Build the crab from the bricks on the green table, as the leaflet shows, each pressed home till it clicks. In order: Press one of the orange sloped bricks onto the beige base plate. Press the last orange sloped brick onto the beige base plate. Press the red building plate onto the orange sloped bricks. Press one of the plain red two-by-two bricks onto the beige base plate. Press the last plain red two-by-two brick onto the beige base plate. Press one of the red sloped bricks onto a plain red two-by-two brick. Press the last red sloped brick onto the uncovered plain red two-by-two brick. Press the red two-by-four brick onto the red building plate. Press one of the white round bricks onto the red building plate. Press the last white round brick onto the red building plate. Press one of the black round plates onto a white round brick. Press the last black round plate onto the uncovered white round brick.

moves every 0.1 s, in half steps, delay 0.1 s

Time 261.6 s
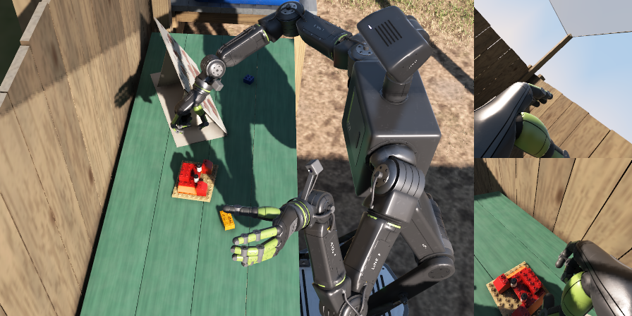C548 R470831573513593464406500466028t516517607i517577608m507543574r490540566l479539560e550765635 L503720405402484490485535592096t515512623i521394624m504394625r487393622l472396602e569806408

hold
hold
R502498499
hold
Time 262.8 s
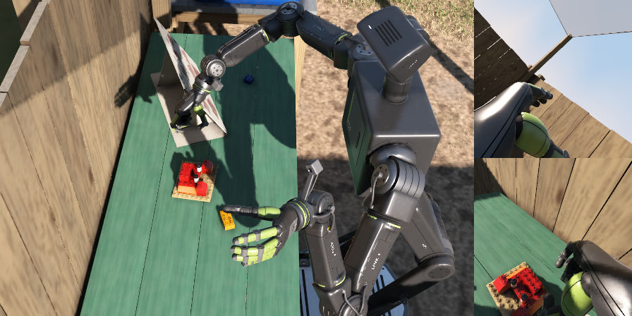C548 R470831573513593464406500466028t516517607i517577608m507543574r490540566l479539560e550765635 L503720405402484490485535592096t515512623i521394624m504394625r487393622l472396602e569806408

done
